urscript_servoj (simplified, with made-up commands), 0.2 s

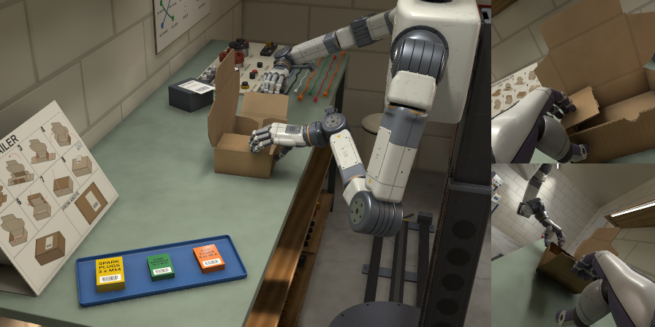R joints 48 55 -71 49 -20 92 61, 492 -350 916, 1 67 -74, 0 74 67, 67, tips 15 5 124, 21 88 125, 3 88 125, -13 88 121, -28 90 109. L joints 7 23 -62 122 -46 -72 82, 438 19 917, 55 -18 -81, -83 -18 -52, 62, tips 15 -9 125, 21 -83 125, 4 -89 124, -13 -85 122, -28 -83 110. Torso joints 773. Base. Camera 99 1541 1704, 22 -85 -47, -97 -26 1
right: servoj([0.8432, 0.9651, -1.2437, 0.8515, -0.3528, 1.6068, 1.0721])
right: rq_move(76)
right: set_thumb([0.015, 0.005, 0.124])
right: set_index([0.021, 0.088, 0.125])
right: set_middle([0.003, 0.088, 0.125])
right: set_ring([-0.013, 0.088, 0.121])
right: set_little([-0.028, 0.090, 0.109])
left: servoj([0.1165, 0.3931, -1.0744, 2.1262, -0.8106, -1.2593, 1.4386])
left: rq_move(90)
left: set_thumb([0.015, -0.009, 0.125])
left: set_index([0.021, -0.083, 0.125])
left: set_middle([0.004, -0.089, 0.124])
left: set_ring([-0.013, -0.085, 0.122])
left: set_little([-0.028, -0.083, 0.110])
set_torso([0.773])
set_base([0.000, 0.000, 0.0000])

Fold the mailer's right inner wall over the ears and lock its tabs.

right: servoj([0.8281, 0.9610, -1.2434, 0.9419, -0.2982, 1.5647, 1.0926])
right: set_index([0.020, 0.088, 0.125])
right: set_middle([0.005, 0.088, 0.126])
right: set_ring([-0.012, 0.089, 0.122])
left: servoj([0.1192, 0.3937, -1.0692, 2.1114, -0.7785, -1.2494, 1.4417])
left: rq_move(131)
left: set_thumb([0.015, -0.010, 0.125])
left: set_middle([0.004, -0.083, 0.125])
left: set_ring([-0.013, -0.084, 0.122])
left: set_little([-0.028, -0.082, 0.110])
set_base([0.000, 0.000, 0.0007])
